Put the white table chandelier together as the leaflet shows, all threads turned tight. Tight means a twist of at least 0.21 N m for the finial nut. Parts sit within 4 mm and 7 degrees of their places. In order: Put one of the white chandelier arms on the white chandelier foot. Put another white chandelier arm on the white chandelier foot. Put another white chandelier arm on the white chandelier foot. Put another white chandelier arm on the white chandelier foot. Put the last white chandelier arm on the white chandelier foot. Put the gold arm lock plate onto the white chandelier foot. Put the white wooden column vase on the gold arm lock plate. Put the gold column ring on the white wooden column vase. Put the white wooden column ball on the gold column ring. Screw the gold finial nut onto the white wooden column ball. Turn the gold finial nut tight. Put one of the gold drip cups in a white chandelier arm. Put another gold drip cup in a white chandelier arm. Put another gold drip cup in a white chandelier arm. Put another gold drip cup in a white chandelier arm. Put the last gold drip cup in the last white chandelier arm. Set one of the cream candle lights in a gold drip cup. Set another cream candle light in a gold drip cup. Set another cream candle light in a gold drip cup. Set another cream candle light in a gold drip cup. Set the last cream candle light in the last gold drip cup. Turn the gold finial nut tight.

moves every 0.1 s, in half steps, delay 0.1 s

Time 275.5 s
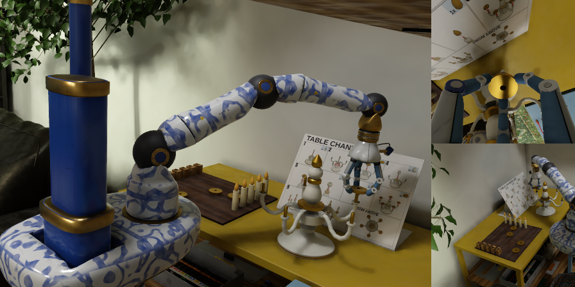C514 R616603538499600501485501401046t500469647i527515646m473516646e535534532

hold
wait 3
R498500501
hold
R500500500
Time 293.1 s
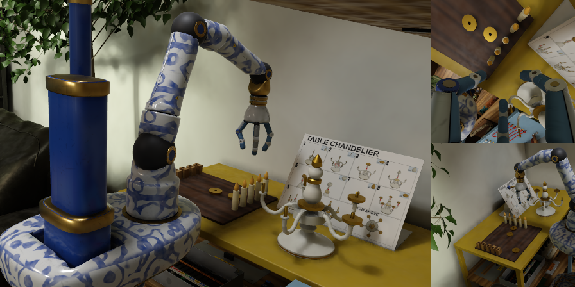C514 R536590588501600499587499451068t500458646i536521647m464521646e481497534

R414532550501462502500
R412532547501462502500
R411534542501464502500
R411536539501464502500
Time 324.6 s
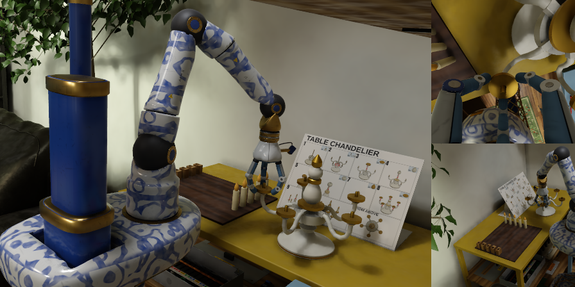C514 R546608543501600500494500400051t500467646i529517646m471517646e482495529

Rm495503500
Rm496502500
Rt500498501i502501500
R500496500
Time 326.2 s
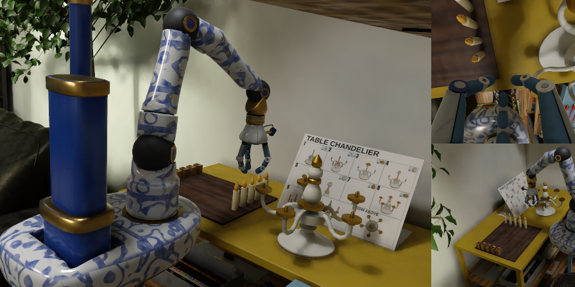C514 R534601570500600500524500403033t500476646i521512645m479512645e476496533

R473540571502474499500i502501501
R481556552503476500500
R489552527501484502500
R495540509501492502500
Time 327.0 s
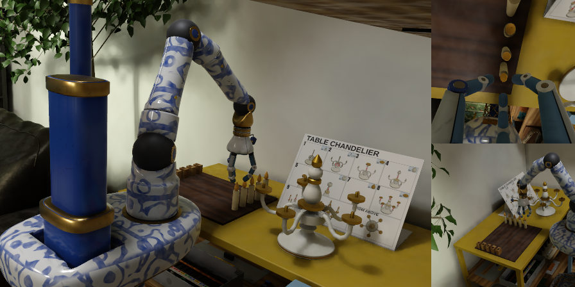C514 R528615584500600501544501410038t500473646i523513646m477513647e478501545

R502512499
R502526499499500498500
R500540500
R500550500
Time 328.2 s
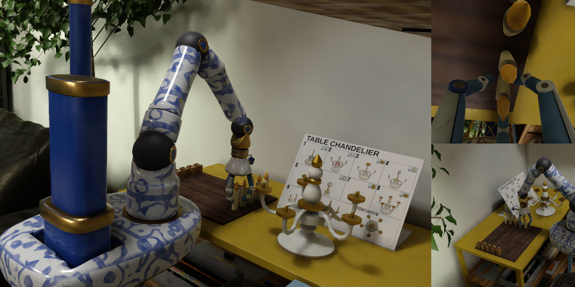C514 R528634584501600500544500410038t500473646i523513646m477513647e484509555

Rt500505500i496498500m505497500
hold
Rt500505500i496498500m505497500
Rt500504500i496498500m505497500
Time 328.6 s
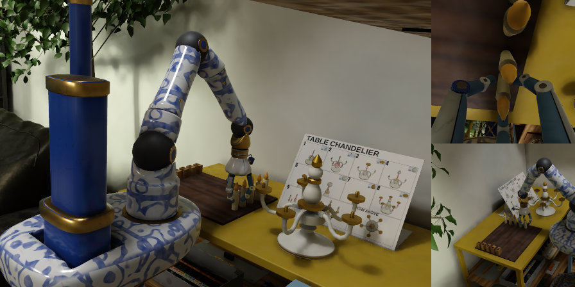C514 R528634584501600500544500410029t500478646i520511646m481511647e484509555

Rt500504500i496498500m505497500
Rt500504500i496498500m505497500
Rt500504500i496497500m505497500
Rt500501500i499499500m502498499
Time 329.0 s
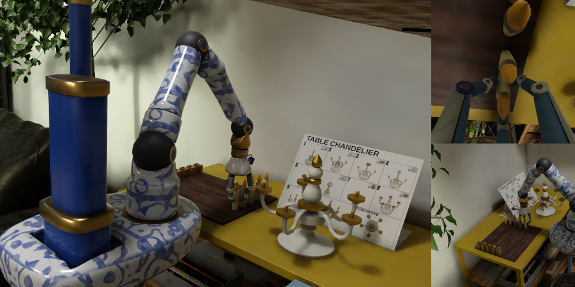C514 R528634584501600500544500410019t500482647i516509647m486508648e484509555

Rt500505497i493496496m508495495
Rt500510495i487493492m514492491
Rt500513493i484491490m517490489
R500496500m516491490
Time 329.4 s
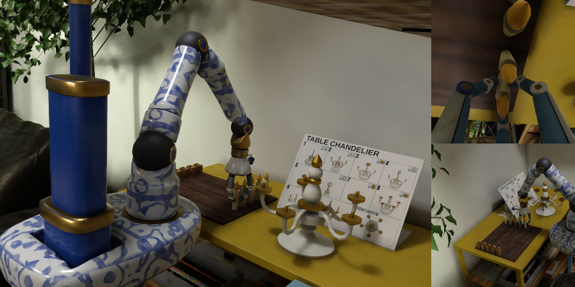C514 R528634584501600500544500410017t500483646i515508646m488507646e484509555

R500480500i485492492
R502460499m515491491
R505432496500504500500
R512410493500510500500
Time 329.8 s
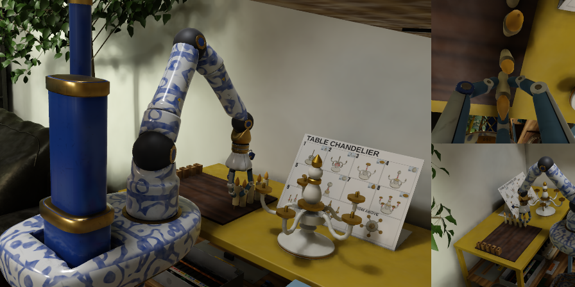C514 R529625584501600500543500410016t500483646i515509646m488507646e481505551

R526402484500514500500
R544408475500516500500
R563422464498518501500
R577438455498518501500
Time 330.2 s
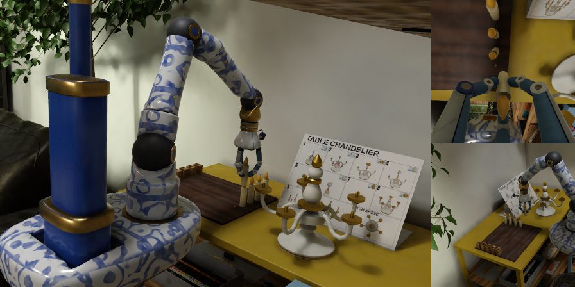C514 R538605579501600501532501405016t500483646i515509646m488507646e479499541

R585454449500518500500
R589464445500518500500
R592470445500518500500
R592472445500518500500
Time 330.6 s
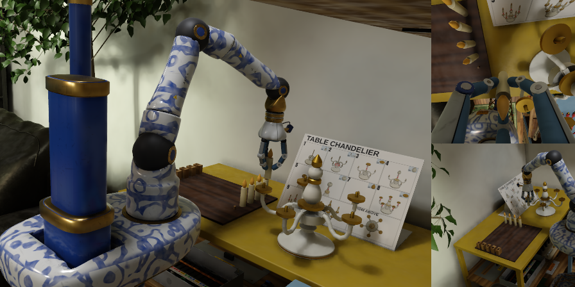C514 R557597567500600501519501402016t500483646i515509646m488507646e487501540

R592470445499518498500
R592470445499518498500
R591470446500518500500
R592470445500518500500
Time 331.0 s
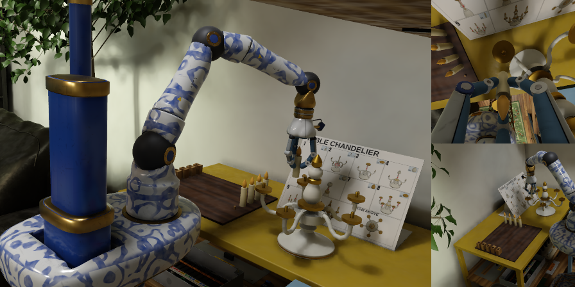C514 R577590556500600501506501400016t500483646i515509646m488507646e499506542

R592470445499518498500
R591470446499518498500
R591470444500518497500
R589476445502518499500
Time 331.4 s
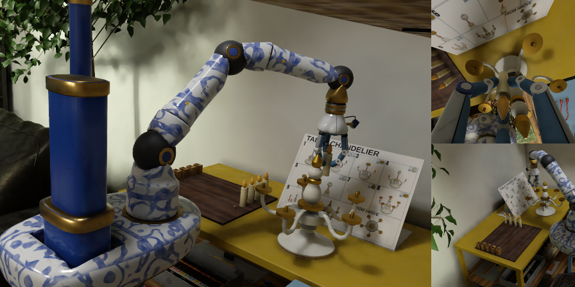C514 R597584544500600500492500400016t500483646i515509646m488507646e516516540

R576498454502516499500i485491492
R560524466499514498500
R534538482499510498500
R515540493500506497500
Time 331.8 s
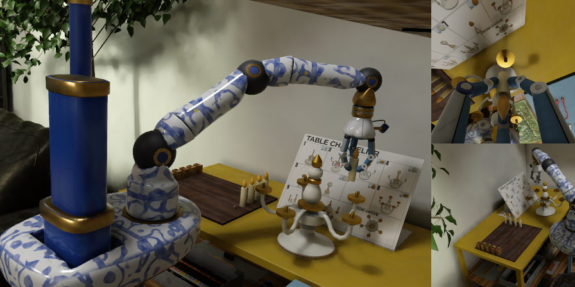C514 R610587536500600500482500402016t500483646i515508646m488507646e529527535

R503524497
R500508500
R500500500500500500500
hold
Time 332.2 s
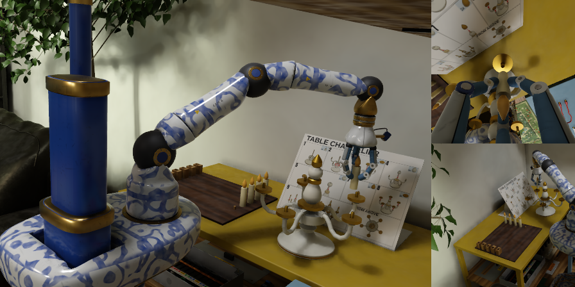C514 R611591536501600500481500402016t500483646i515508646m488507646e529527535

hold
R505502503
R514504507
R519508508499500498500
R521510506
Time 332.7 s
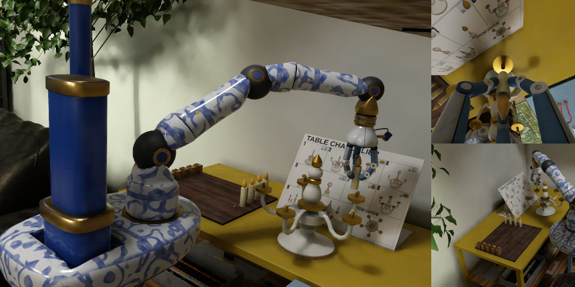C514 R613591537501600500481500402016t500483646i515508646m488507646e531530535

R511512504
R504516502
R500512500
R500508500
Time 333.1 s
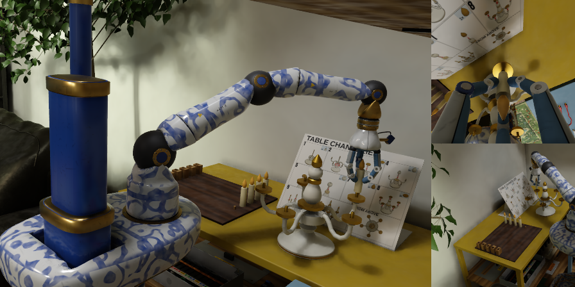C514 R615594538501600500481500402016t500483646i515508646m488507646e533532535

R500504500
hold
hold
R500510500
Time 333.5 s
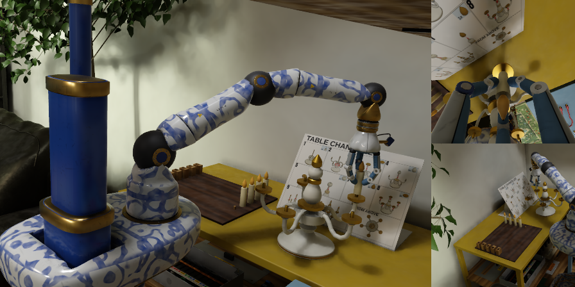C514 R615595538501600500481500402016t500483646i515508646m488507646e533532535

R500518500t500509496i489492494m511492494
R500512500t500503499i496497498m504497498
Rt500499500i500501500m499500500
R500500500i501501500m499501500
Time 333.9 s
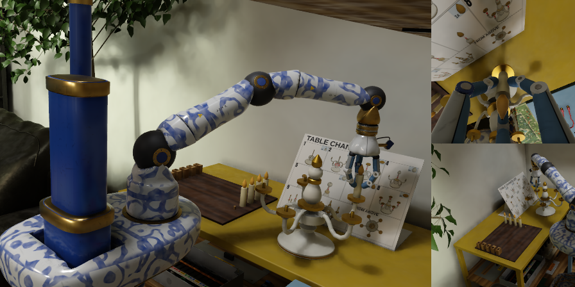C514 R615597538501600500481500402019t500482646i516509646m487508647e533533535

Rt500499500i501501500m499501500
Rt500498500i502501500m499501500
Rt500494500i505503500m494504500
Rm493504500
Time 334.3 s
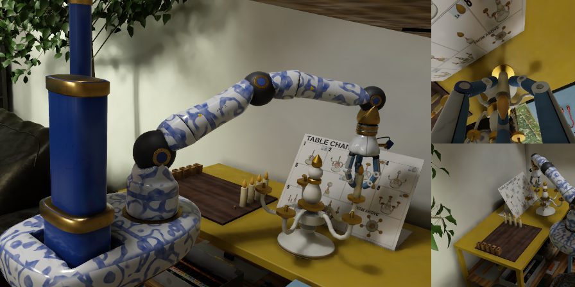C514 R615598538501600500481500402028t500477646i519511646m483510647e533533535

Rt500497500
Rt500499500
R499496498
R500480500
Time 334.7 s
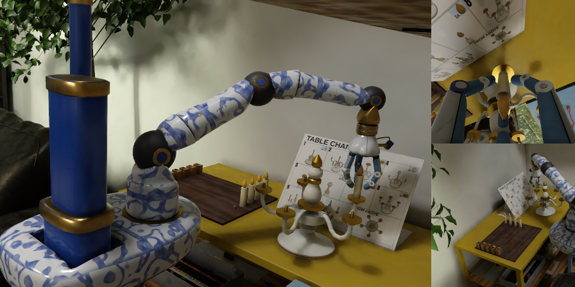C514 R615597538501600500481500402034t500475646i521513646m479513647e533532535

R500460500
R500436500
R497418500
R490416500
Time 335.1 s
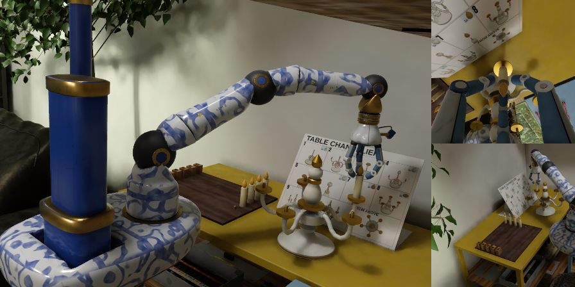C514 R615585538501600500481500402034t500475646i521513646m478513647e533531532

R478426502500496500500t500498500i502501500m498501500
R460456517500490500500
R441486533501484502500
R428514548500478503500
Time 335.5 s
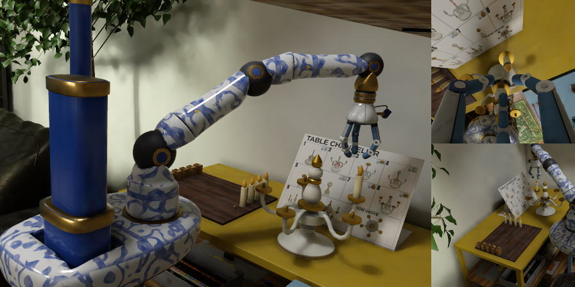C514 R607575541502600500488500401038t500474646i523514646m477514647e525522535

R422532556498474501500e420446545
R420540560500472500500e421454539
R419540559500472500500
R422542559500472503500
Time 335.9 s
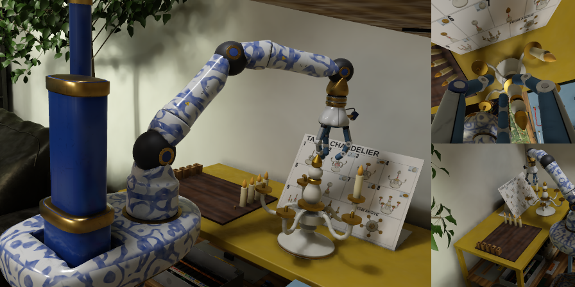C514 R589582554502600500508500400038t500473646i523514646m477514647e508511542

R420542560500472503500
R420542560500474500500
R422540559500474500500
R422540559501474502500
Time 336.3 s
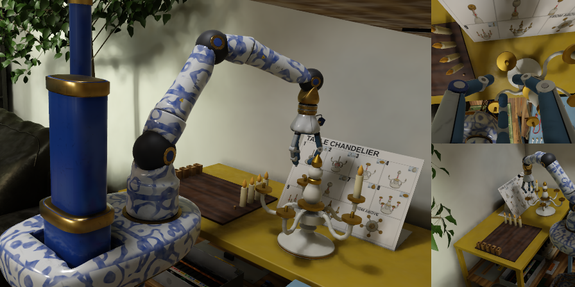C514 R570593568501600501531500405038t500473646i523514646m477514647e496506544

R423540561500472503500
R420540560498472501500
R420540560500472500500
R422540559501474502500
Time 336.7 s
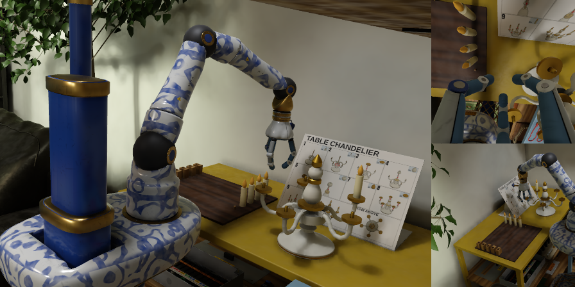C514 R554601579501600500548500412038t500473646i523514646m477514647e488504546

R422540559501474502500
R428542557501474502500
R437542549500478500500
R459542531500486500500
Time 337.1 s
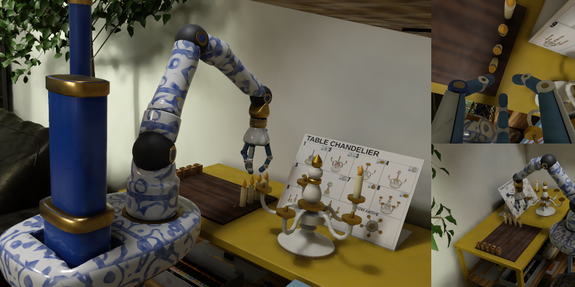C514 R539610591500600500563500422038t500473646i523514646m477514647e483504549

R479538515501494502500
R495522504501498502500
R500506500
hold
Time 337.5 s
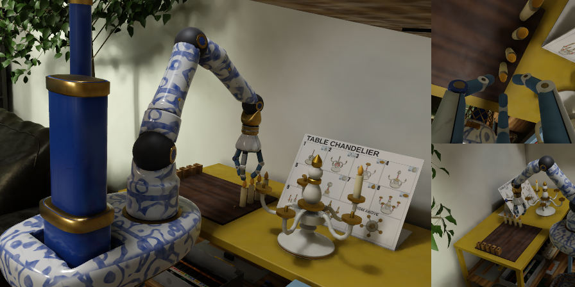C514 R536615593500600500565500424038t500473646i523514646m477514647e483506552

hold
R500512500
R499526498
R500540500
R500550500
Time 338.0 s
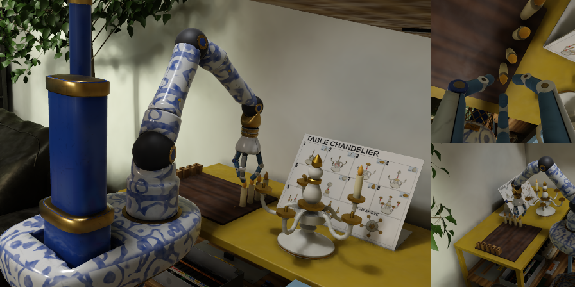C514 R536619593500600500565500424038t500473646i523514646m477514647e484508554

R502556499
R500554500502500499500
R500542500
R500530500
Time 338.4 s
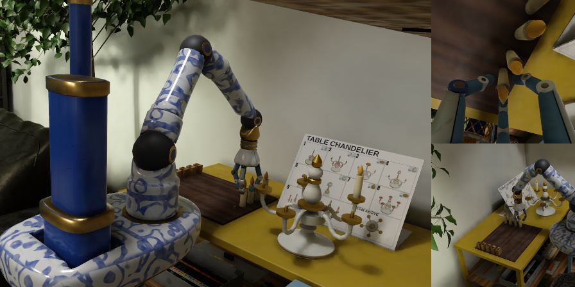C514 R536631593500600500565500424038t500473646i523514646m477514647e487513559

R500516500
hold
hold
Rt500502500i498499500m503498500
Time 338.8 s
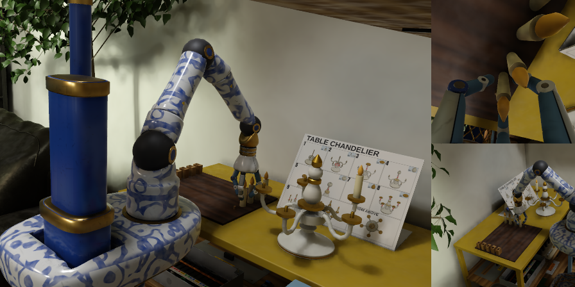C514 R536634593500600501565500424038t500473646i523514646m477514647e488513559

Rt500504500i496498500m505497500
Rt500504500
Rt500504500i496497500m505497499
Rt500504500i496497500m505497499
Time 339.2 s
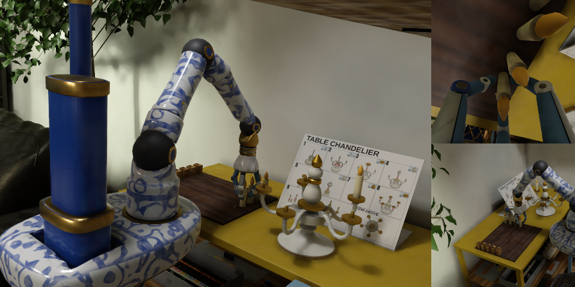C514 R536634593500600501565500424028t500478646i520511647m482511647e488513559

Rt500504500i496497500m505497500
Rt500504500i496498500
Rt500504500i496498500m504498500
Rt500504500i499500500m500500499
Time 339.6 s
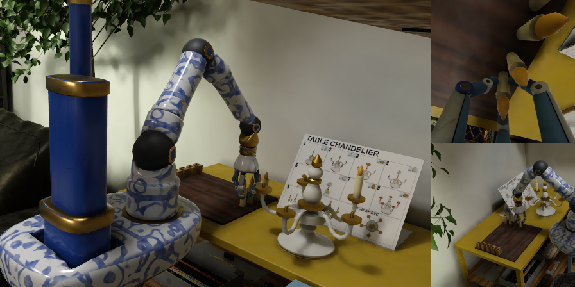C514 R536634593500600501565500424019t500483647i516509647m485509647e488513559

Rt500502499i495497498m505497498
Rt500507496i489494494m511493494
Rt500511494i483490490m517490490
R500498500t500512494m517491490
R500482500
